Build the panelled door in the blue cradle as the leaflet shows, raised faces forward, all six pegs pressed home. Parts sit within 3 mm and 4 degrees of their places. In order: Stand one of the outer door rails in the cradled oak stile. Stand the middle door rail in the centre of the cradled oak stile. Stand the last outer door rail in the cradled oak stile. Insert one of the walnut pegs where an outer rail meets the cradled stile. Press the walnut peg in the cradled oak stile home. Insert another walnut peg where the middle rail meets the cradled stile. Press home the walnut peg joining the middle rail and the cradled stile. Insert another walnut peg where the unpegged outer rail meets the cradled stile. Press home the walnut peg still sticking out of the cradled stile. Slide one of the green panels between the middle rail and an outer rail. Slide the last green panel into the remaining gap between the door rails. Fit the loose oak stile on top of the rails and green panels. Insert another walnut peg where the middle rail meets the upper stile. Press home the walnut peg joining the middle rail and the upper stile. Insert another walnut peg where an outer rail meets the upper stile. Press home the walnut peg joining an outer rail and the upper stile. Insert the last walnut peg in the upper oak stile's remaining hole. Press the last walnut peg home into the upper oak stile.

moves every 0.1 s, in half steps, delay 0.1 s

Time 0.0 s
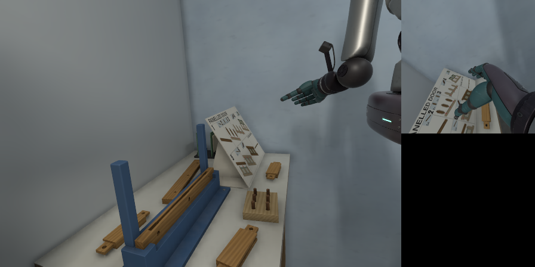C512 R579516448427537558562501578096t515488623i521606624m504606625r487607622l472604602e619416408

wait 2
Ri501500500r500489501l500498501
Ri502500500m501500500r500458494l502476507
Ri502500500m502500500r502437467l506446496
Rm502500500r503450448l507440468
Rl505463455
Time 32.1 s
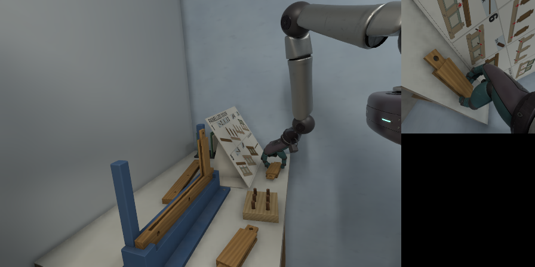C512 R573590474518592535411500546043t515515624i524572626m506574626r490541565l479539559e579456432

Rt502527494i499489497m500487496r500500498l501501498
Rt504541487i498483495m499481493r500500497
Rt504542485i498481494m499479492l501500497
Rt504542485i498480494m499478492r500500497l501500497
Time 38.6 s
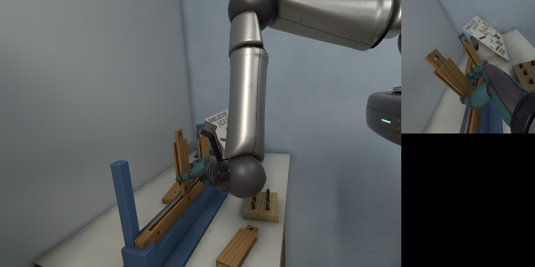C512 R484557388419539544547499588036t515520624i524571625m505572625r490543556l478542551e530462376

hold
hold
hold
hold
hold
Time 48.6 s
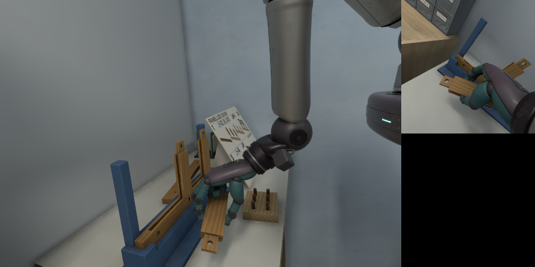C512 R499567354472596499405472512037t515521624i523573625m507573625r490543556l478542551e540437348

R471460498536466513500
R472462496536466513500
R471464498536466513500
R471466498536466513500
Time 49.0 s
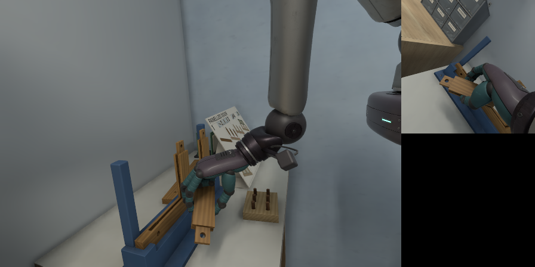C512 R494561354465593511407466488037t515521624i523573625m507573625r490543556l478542551e542435343

R473466498536466513500
R473468498536468513500
R474470496536468513500
R474472496537468514500
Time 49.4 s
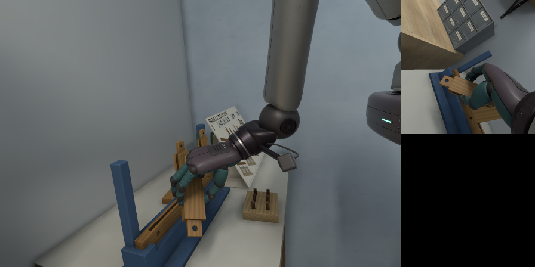C512 R489556354456587521414465464037t515521624i523573625m507573625r490543556l478542551e544434339

R474474496537468514500
R473476498537468514500
R474478496537468516500
R474480496537468516500
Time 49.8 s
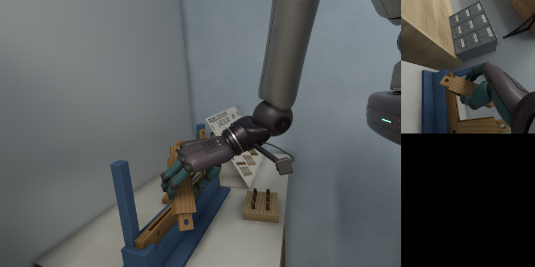C512 R484551354445578530424468443037t515521624i523573625m507573625r490543556l478542551e545434335

R475482497536470518500
R475482497536470518500
R475484497538472519500t503540485m499480493
R476486495538470519500
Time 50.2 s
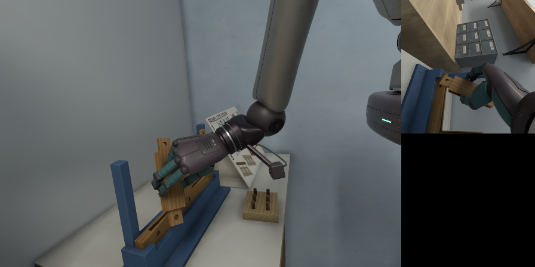C512 R479549353434568533436474428037t515521624i523573625m507573625r490543556l478542551e544436333

R476488495538472519500
R478490496538472519500
R477492498538472519500
R479498499536472518500
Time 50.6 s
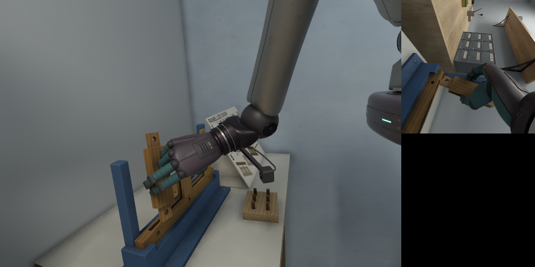C512 R474546353422552535452486413037t515521624i523573625m507573625r490543556l478542551e543441328

R475514503528478515500e481548478
R472526506519486512500
R478528507
hold
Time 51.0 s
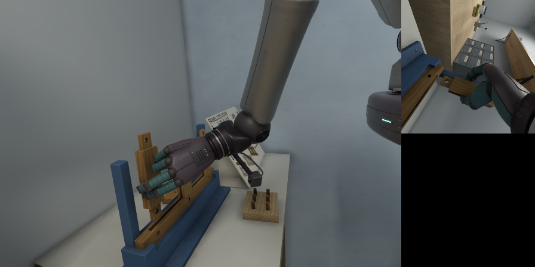C512 R469548353414540533463497407037t515521624i523573625m507573625r490543556l478542551e540448325

hold
hold
hold
hold
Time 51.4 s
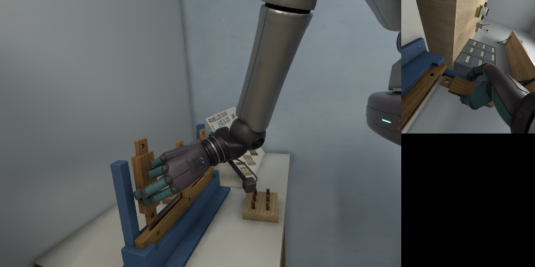C512 R468550353414539532464497407037t515521624i523573625m507573625r490543556l478542551e539450325

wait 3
R504504501501498498500
R504510501501496498500
R503512503
R503512503
R504510501
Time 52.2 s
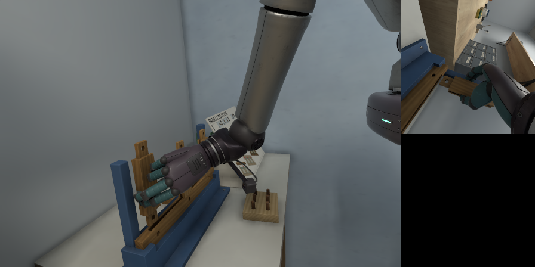C512 R468551353414540531465498406037t515521624i523573625m507573625r490543556l478542551e538451326

R504510501
R502510501
R502510501
hold
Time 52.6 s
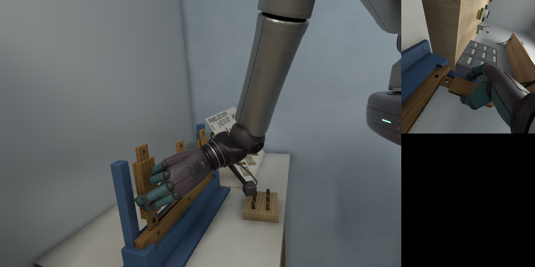C512 R468553353414540531465498406037t515521624i523573625m507573625r490543556l478542551e537453326

hold
R504500501
hold
hold
R504508501
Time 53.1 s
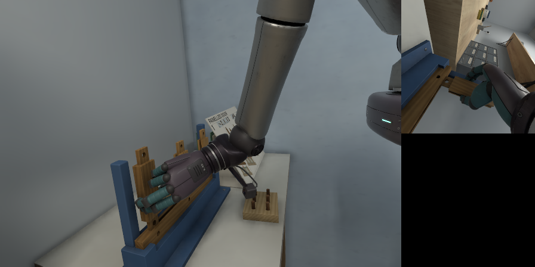C512 R468554353414540531465498406037t515521624i523573625m507573625r490543556l478542551e537453326

R504518501
R502528501
R502530501
R502528501
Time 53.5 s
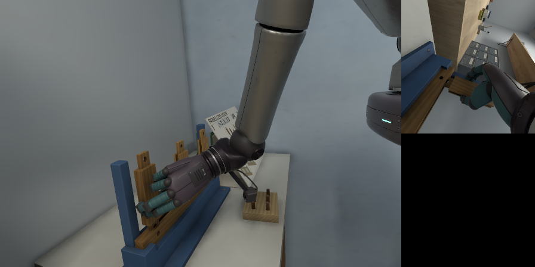C512 R468557353414540531465498406037t515521624i523573625m507573625r490543556l478542551e536455326

R502522501
hold
R502506501t503531491i499483496m499484495
Rt501511498i500494499m500494499
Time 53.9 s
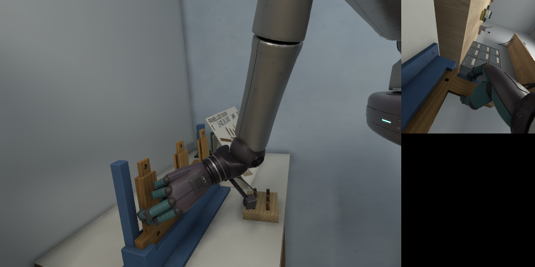C512 R468560353414540531465498406037t514521624i523573625m507573625r490543556l478542551e535459326

Rt500499500i500501500m500501500
Rt500497500i500503500m500503500
Rt500496500i500505500m500505500
Rt501491500i500510500m500510500r500498504l500499504
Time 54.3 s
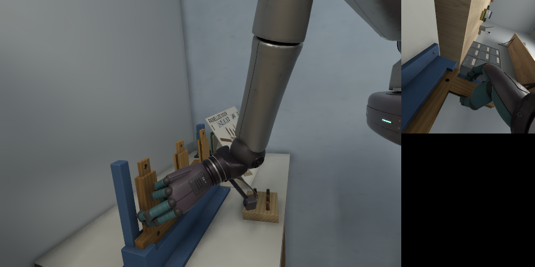C512 R468561353414540531465498406045t514516624i523576625m507576625r490543556l478542551e535459326

Rt501493500i500506500m500506500r500499504l500499503
Rt501497500r500498507l501498505
R504498501i500499500l500500503
Rt500501500r500500503l500500503
